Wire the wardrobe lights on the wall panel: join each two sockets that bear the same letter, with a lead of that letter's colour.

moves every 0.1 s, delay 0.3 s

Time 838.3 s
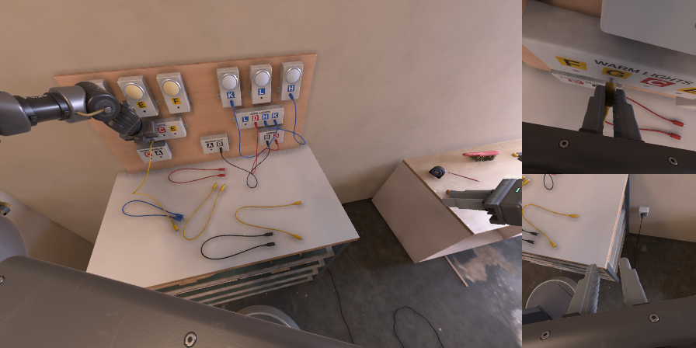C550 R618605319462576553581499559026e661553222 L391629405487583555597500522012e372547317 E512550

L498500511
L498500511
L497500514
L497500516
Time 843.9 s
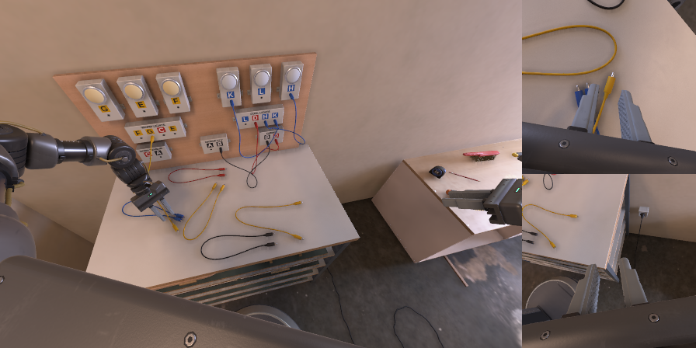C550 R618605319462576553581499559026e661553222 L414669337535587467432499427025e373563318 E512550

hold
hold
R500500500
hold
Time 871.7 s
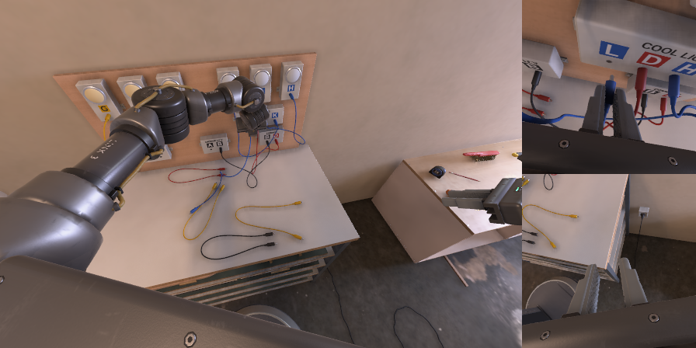C550 R618604319462576553581499559026e661553222 L488630421486576563598500522012e448561344 E512550

hold
hold
hold
hold
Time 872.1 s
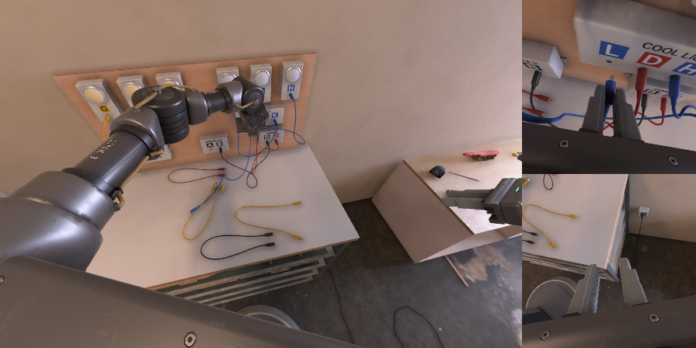C550 R618605319462576553581500559026e660553222 L487630421486576563598500522012e447561344 E512550

hold
hold
hold
hold
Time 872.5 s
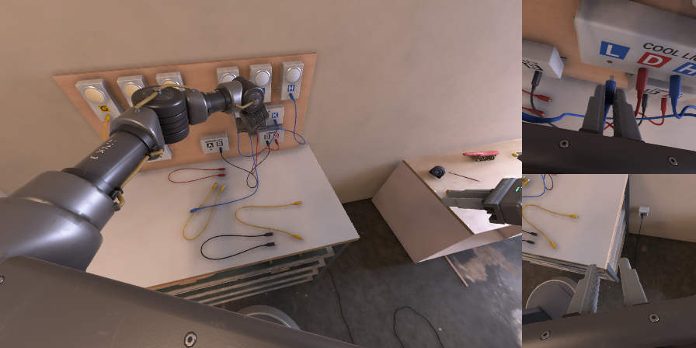C550 R618605319462576553581499559026e661553222 L488630421486576563598500522012e448561344 E512550

hold
hold
hold
L498499500
L496499501
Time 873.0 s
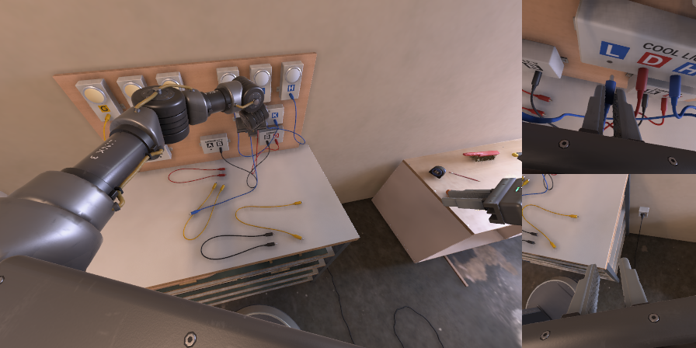C550 R618605319462576553581499559026e661553222 L487630421486576563598500522012e448561344 E512550

L495498503
L495498504
L496498504
L497499505
L497500505
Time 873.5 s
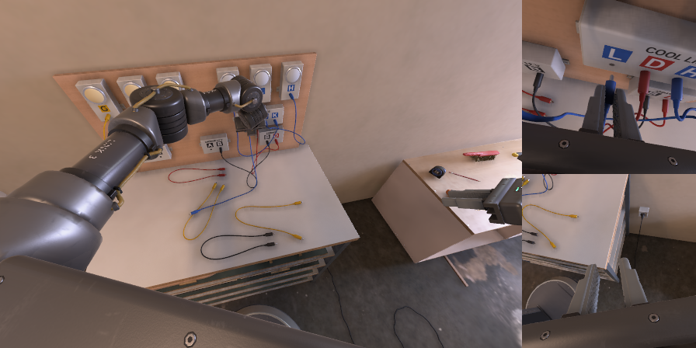C550 R618605319462576553581499559026e661553222 L486630422486576563598500522012e447561344 E512550

L498500505500500501500
L498500505
L499500506
L498499507
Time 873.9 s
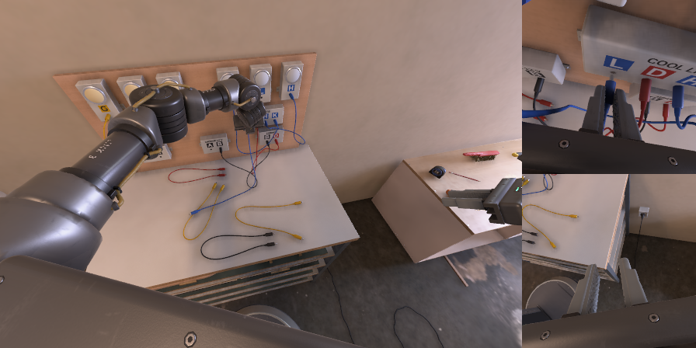C550 R618605319462576553581499559026e661553222 L485629424486576563598500522012e447560344 E512550

L498500508
L497501510
L497502510
L497501511
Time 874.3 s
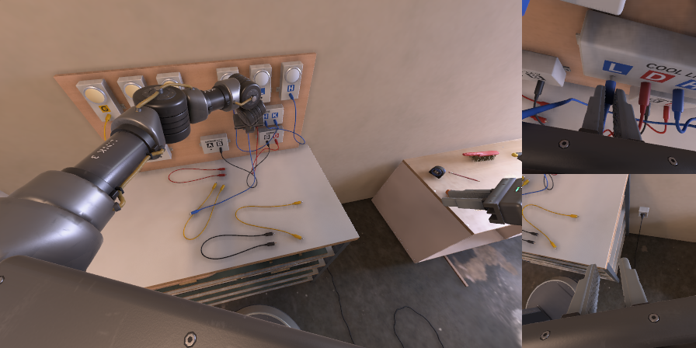C549 R618604319462576553581499559026e660553223 L485629426485576563598501522012e448561344 E512550

L497502511
L497502511
L496501513
L495501516
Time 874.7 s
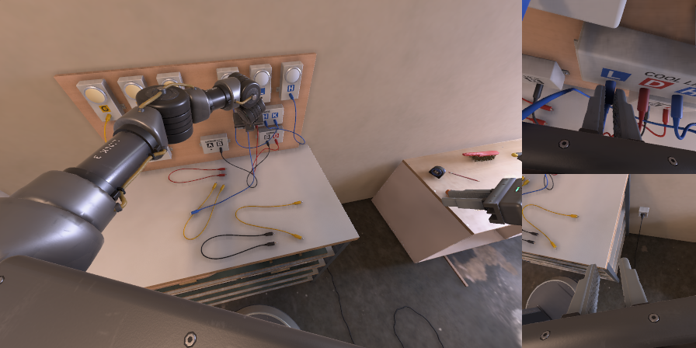C549 R618604319462576553581499559026e661553223 L485629427485577563598501522012e450561344 E512550

L499504504500500500500
L499502504502499500500
hold
hold
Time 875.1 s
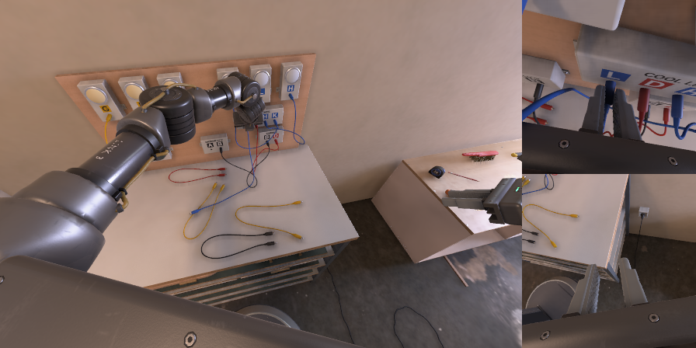C549 R618604319462575553581499559026e660553224 L484629428486578561598501521012e451561345 E512550

hold
hold
hold
L499501501502500499500
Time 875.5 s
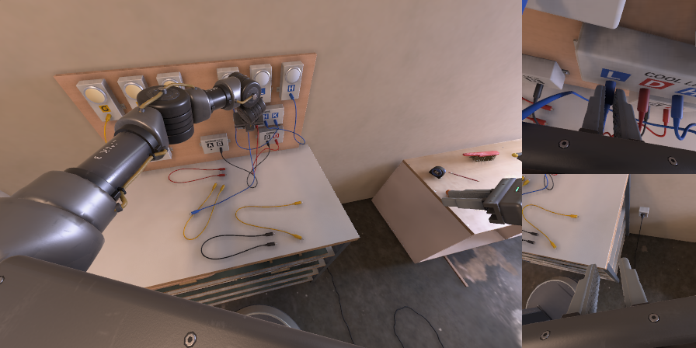C549 R618604319462576553581499559026e661553223 L485629427485577562598501522012e450561344 E512550

L499501497
hold
hold
hold
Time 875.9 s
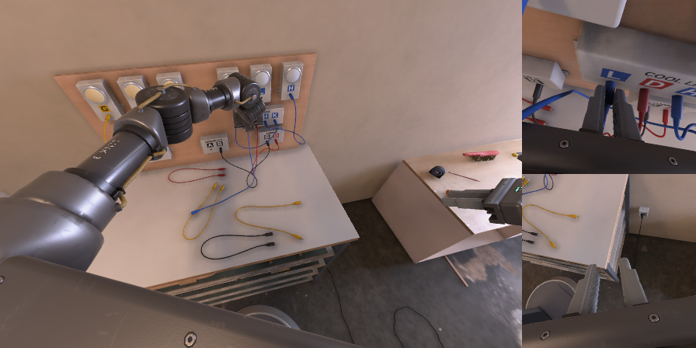C550 R618605319462576553581499559026e661553222 L484629427486576563598500522012e450561344 E512550

L500499499500500500500
hold
hold
hold
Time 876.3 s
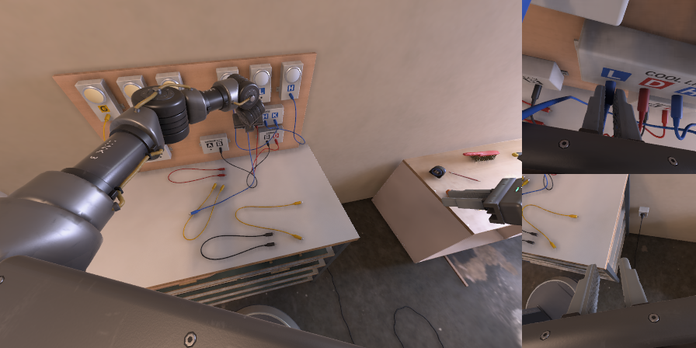C550 R618605319462576553581500559026e660553222 L484629426486575564598500522012e447561344 E512550

hold
hold
hold
hold
